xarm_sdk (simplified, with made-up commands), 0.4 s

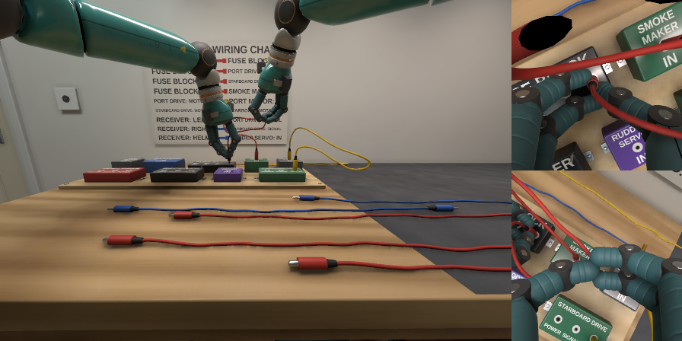R 701 -26 157, 54 19 -82, 54 -83 16, 0, tips 0 -6 129, 12 3 130, -12 3 131. L 694 82 67, 26 -20 -95, -48 -88 5, 0, tips 0 6 143, 12 -12 147, -12 0 143. Base. Head 0 13. Camera 190 0 125, 98 0 -22, 0 -100 0
right.set_servo_cartesian([700.9, -26.4, 156.9, 169.0, -33.4, 39.1])
right.set_gripper_position(0)
right.move_thumb(0.0, -6.4, 129.3)
right.move_index(11.5, 3.0, 130.2)
right.move_middle(-11.5, 3.5, 130.6)
left.set_servo_cartesian([694.1, 81.7, 66.7, 176.9, -18.7, -27.5])
left.set_gripper_position(0)
left.move_thumb(0.0, 6.0, 143.3)
left.move_index(11.5, -12.4, 146.5)
left.move_middle(-11.5, 0.4, 143.1)
base.move(0.0, 0.0, 0.0)
head.move(0.0, 12.5)

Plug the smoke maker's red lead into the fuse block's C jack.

right.set_servo_cartesian([701.1, -26.4, 157.0, 169.0, -33.4, 39.1])
right.move_thumb(0.0, -2.7, 126.5)
right.move_index(11.5, 0.8, 128.9)
right.move_middle(-11.5, 0.4, 128.9)
left.set_servo_cartesian([694.4, 80.7, 58.8, 176.9, -18.7, -27.5])
left.move_thumb(0.0, -13.8, 131.0)
left.move_index(11.5, 9.2, 136.5)
left.move_middle(-11.5, 11.1, 137.1)
